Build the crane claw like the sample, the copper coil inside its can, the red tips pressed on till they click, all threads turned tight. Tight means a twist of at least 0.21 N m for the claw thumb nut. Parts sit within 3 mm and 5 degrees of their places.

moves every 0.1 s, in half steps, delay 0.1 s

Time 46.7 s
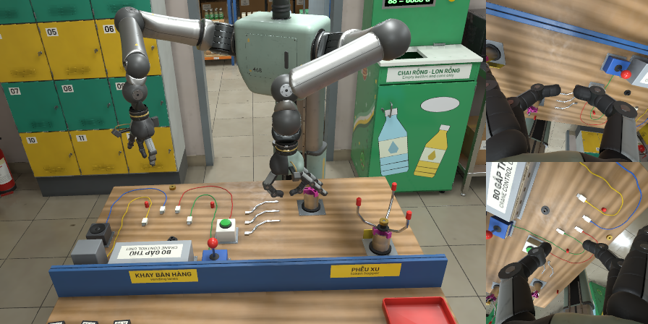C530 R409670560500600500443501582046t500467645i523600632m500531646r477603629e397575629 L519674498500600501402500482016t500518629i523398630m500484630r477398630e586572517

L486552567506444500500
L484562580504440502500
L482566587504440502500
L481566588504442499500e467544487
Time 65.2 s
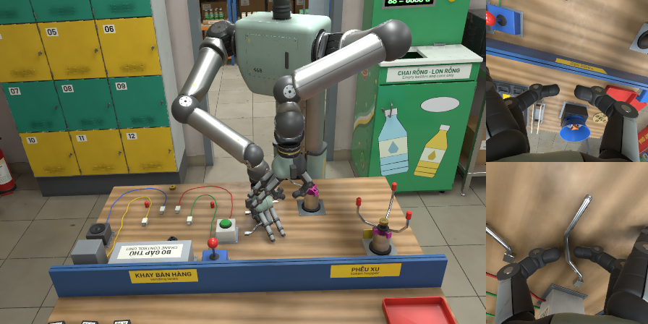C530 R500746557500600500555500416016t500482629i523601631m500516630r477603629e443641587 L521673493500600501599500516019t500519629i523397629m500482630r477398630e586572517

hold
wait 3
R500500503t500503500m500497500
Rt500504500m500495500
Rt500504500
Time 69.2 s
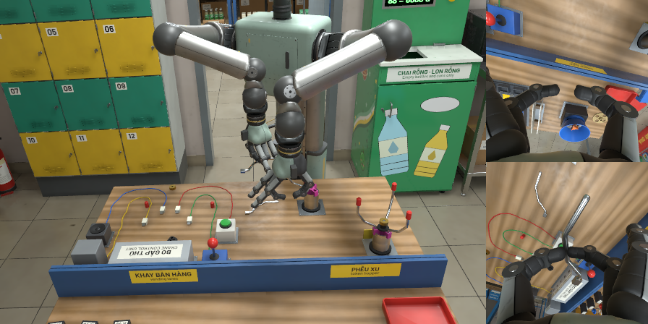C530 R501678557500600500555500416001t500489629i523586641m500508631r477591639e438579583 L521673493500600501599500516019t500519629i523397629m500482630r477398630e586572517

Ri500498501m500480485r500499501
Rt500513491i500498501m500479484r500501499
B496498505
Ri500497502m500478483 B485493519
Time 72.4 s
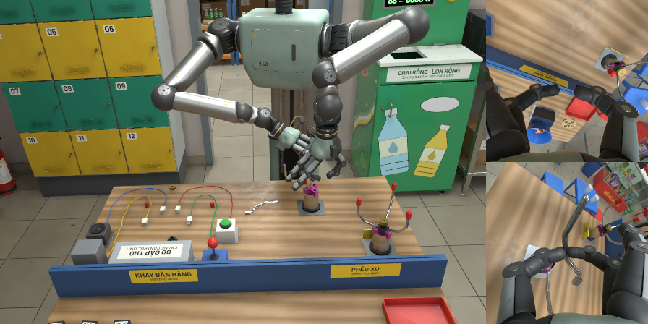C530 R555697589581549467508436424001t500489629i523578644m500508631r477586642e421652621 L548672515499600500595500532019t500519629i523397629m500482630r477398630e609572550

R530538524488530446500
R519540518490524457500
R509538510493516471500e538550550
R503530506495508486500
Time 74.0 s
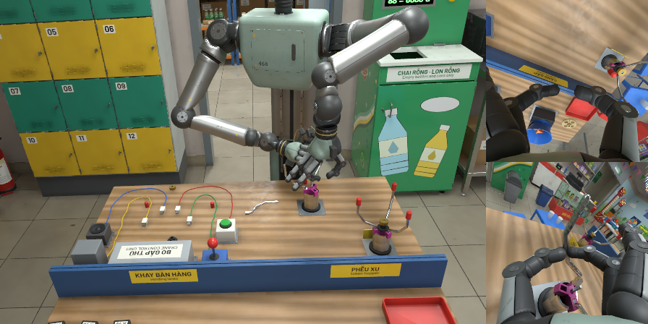C530 R561704594585513448468435431000t500490629i523578644m500507631r477587642e430671640 L548673515499600500595500532019t500519629i523397629m500482630r477398630e608572550

R503498506
R501498504500498500500
R500498503
hold
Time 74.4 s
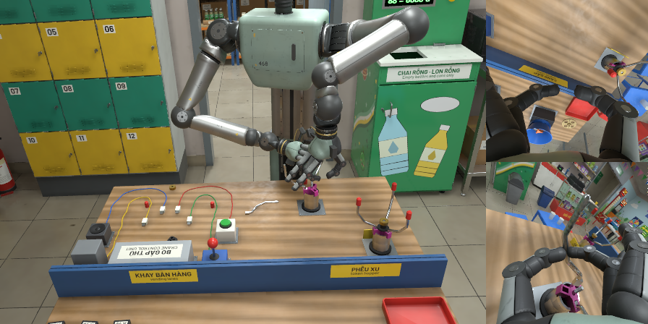C530 R562704595585513449468435431000t500490629i523578644m500507631r477587641e430671640 L548673515499600500595500532019t500519629i523397629m500482630r477398630e608572550

hold
Rt500514491i500499501
R500498503
R501498504
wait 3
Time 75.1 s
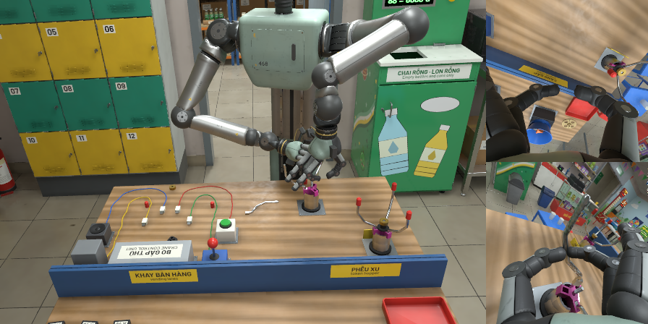C530 R562704595585513449468435431000t500489629i523577645m500507631r477587641e430671640 L548673515499600500595500532019t500519629i523397629m500482630r477398630e608572550

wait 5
R500500503
R498502504499502499500
R497504503497502497500
R496508504499502496500
R496510504497504494500
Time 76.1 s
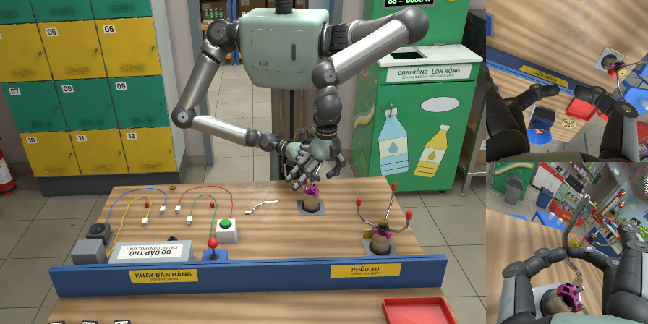C530 R562705595585511448467435431000t500489629i523577645m500507631r477587641e430672641 L548673515499600500595500532019t500519629i523397629m500482630r477398630e608572550

R497510506497506494500
R498510507497504494500
R497510506497504494500
R497510506497504494500
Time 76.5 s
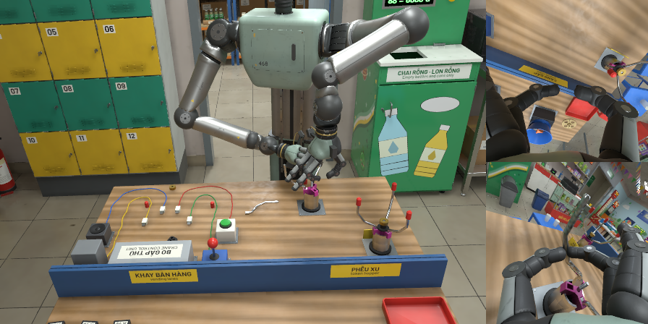C530 R561708596583506445461436434000t500489629i523577645m500507631r477587641e432674645 L548673515499600500595500532019t500519629i523397629m500482630r477398630e608572550

R496508504497504494500
R497508503
R498508504500502497500e506502497
R500506503
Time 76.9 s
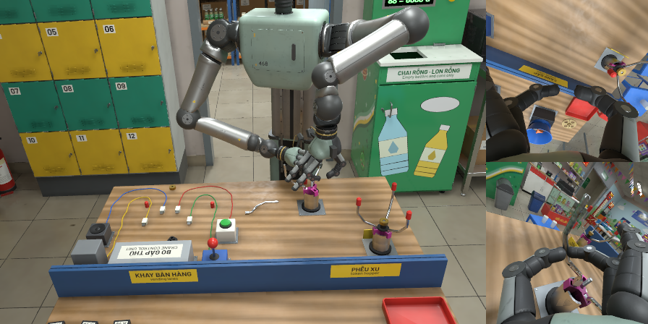C530 R560710596582503443458437435000t500489629i523577645m500507631r477587641e434676646 L548673515499600500595500532019t500519629i523397629m500482630r477398630e608572550

R501504501
R501502501
hold
R501500504
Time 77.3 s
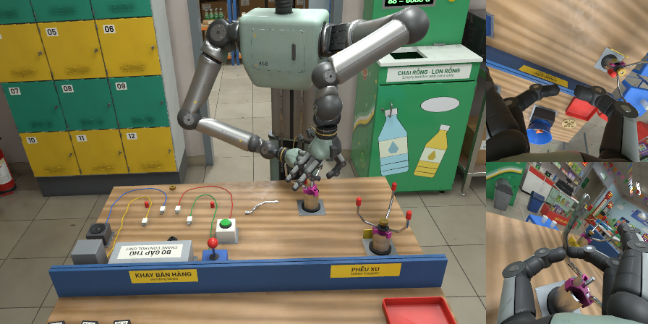C530 R561711596582502443457437435000t500489629i523577645m500507631r477587641e435676646 L548673515499600500595500532019t500519629i523397629m500482630r477398630e608572550

R503500503
R503500503500500497500
R499498501500500494500
R496498501500500492500
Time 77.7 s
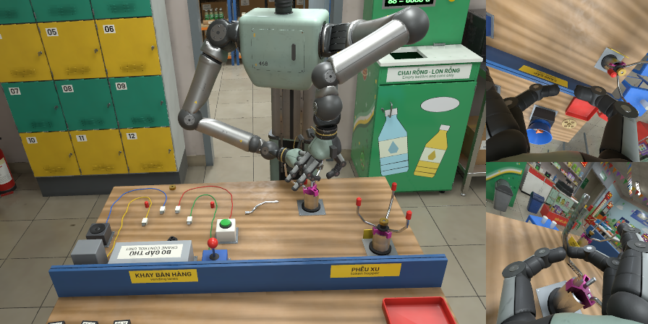C530 R561711596582501443456438435000t500489629i523577645m500507631r477587641e435677647 L548673515499600500595500532019t500519629i523397629m500482630r477398630e608572550

R494500503502500490500
R493500504503500489500
R491498502502500487500
R493498501502500487500
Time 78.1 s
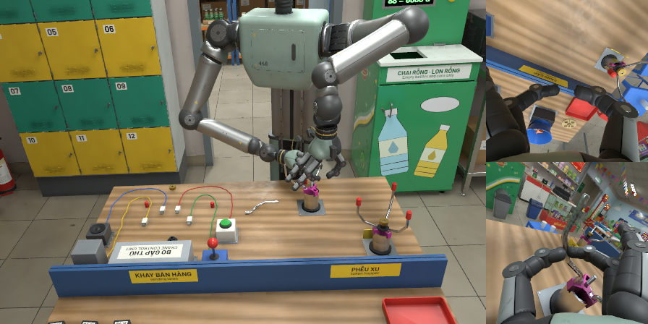C530 R560711596582495443451443434000t500490629i523577645m500507631r477587641e436677648 L548673515499600500595500532019t500519629i523397629m500482630r477398630e608572550

R494500500502500487500
R496500501502500490500
R497502503
R500504503501500501500
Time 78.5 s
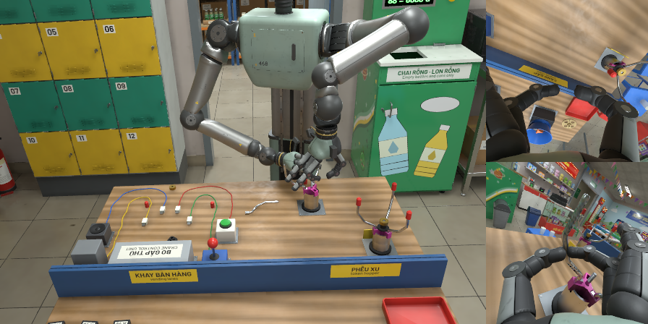C530 R559711596582490443448447433000t500490629i523577645m500507631r477587641e437678650 L548673515499600500595500532019t500519629i523397629m500482630r477398630e608572550

R501506501501500504500m500476480
R501506501501500507500
R501506501501500507500
R501506501500500506500
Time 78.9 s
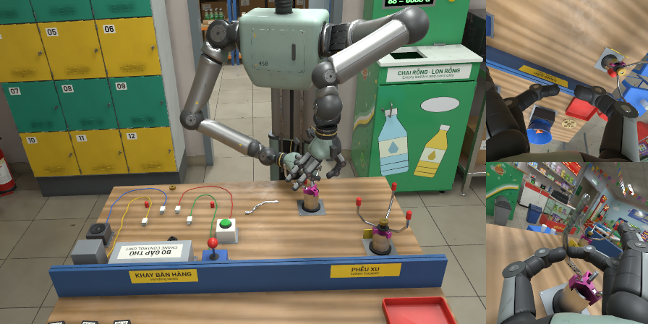C530 R559713595582494443450445433000t500490629i523577645m500507631r477587641e436678649 L548673515499600500595500532019t500519629i523397629m500482630r477398630e608572550

R501504501501500504500
R501502501
hold
hold
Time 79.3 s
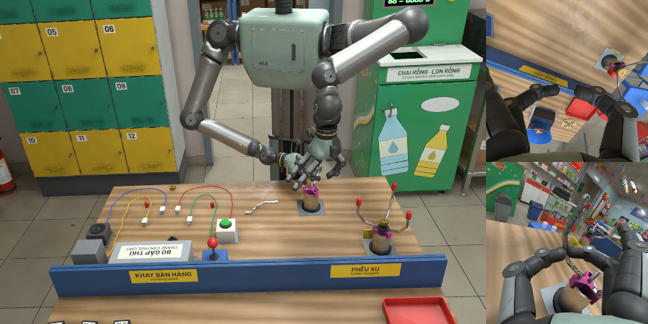C530 R560714595582496443451445433000t500490629i523577645m500507631r477587641e436678649 L548673515499600500595500532019t500519629i523397629m500482630r477398630e608572550

Rt500511493m500480484r500501499
Rt500504498m500491495r500501500
Rt500499500m500499500
Rm500501500r500501499
hold
R500496503t500499499m500502499r500499501
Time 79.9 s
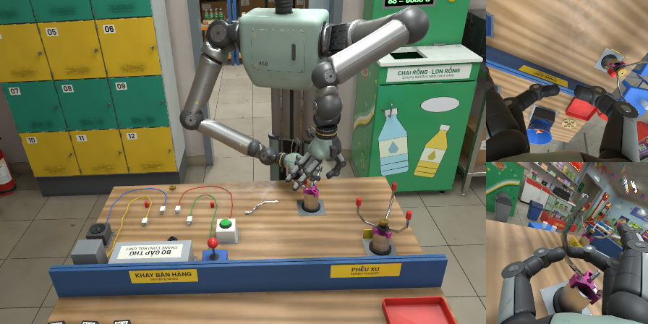C530 R560714595582496443451445433002t500488629i523577645m500508631r477587641e436678649 L548673515499600500595500532019t500519629i523397629m500482630r477398630e608572550

Rt500497500m500503500r500498502
R497498503499500501500t500493500i500507496m500507500r500504497
R493500507t500492500i500514492m500509500r500509494
R484500512i500514492r500513491
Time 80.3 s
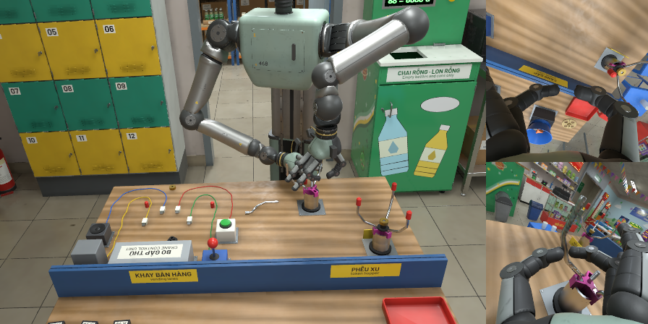C530 R559713595582496443451444433008t500485629i523579645m500511631r477586642e436678649 L548673515499600500595500532019t500519629i523397629m500482630r477398630e608572550

R468500524t500497500i500513492m500504500r500510492e474490510
R450502535i500511493r500506495e461482517
R427502545t500501500i500509493e445472529
R407500550500498500500t500501500i500507495e431460537
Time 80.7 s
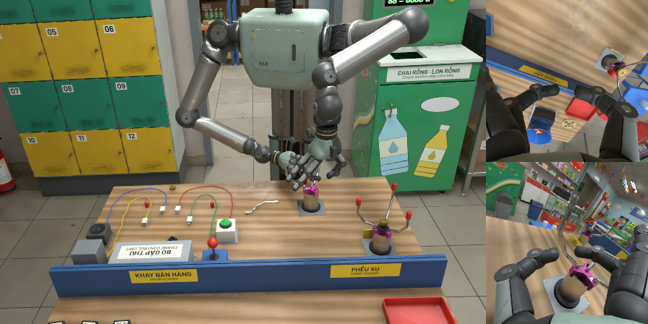C530 R553714600582497443451444433020t500480629i523596635m500518631r477596635e431676652 L548673515499600500595500532019t500519629i523397629m500482630r477398630e608572550

R396498544507494505500r500504497e415442529
R391496532512490510500i500503497r500504496e404420517
R387492517520484519500e399394509
R388488502526478525500r500503497
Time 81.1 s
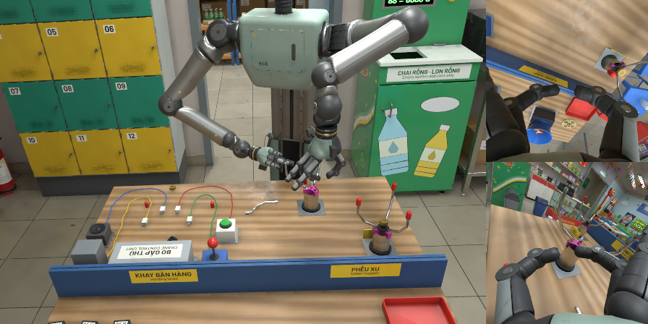C530 R527714610585506448459447426019t500481629i523602630m500518631r477600632e407656659 L548672515500600500595500532019t500519629i523397629m500482630r477398630e608572550

R386484488524472529500e416370515
R386482477523470531500
R388478464520470531500r500501499
R394474453514470530500
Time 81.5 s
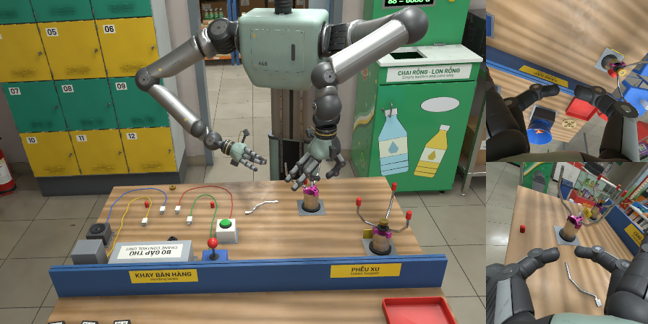C530 R502710607589533468485455412019t500481629i523602629m500518631r477602630e392630661 L548673515500600500595500532019t500519629i523397629m500482630r477398630e608572550

R395470442513468532500
R401470436511468533500
R406466434509470533500e500436435
R408462430504470534500e507434425
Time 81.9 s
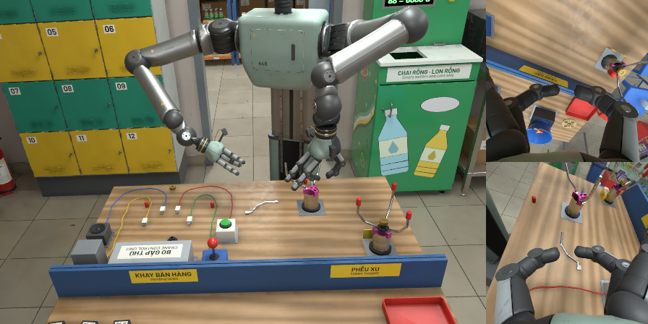C530 R480705595583555491515463408019t500481629i523602629m500518631r477602629e389615653 L548672515500600500595500532019t500519629i523397629m500482630r477398630e608572550

R414460430501472534500e515432419
R415454426499472534500
R417450427496472537500
R418446426494472541500
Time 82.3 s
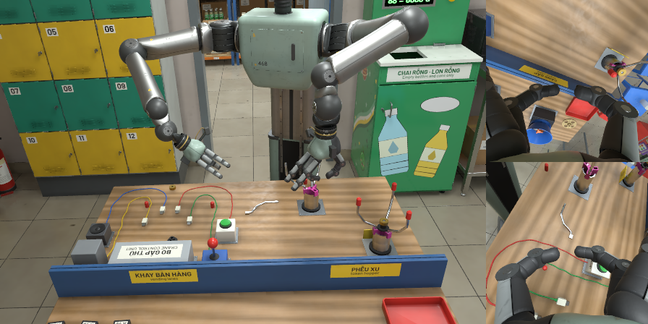C530 R459696580567574506541470414019t500481629i523602629m500518631r477602629e393600638 L548673515500600500595500532019t500519629i523397629m500482630r477398630e609572550

R422444433494474544500
R425440436490478548500e547414435
R429436443486482553500e543418452
R433434453483486559500e535438467
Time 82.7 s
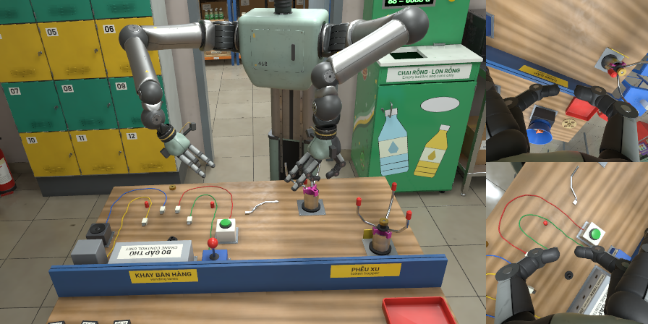C530 R441684566538592510562483424019t500481629i523602629m500518631r477602629e401583626 L548673515500600500595500532019t500519629i523397629m500482630r477398630e609572550

R447446470484494553500e526458478
R458454481485500546500
R468468492492502529500
R473480497
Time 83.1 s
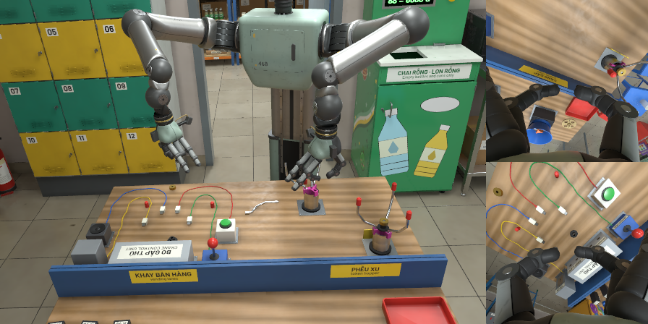C530 R429673560502600501568499427019t500481629i523602629m500518631r477602629e404575625 L548672515499600500595500532019t500519629i523397629m500482630r477398630e609572550

R483492499
hold
hold
R503498503
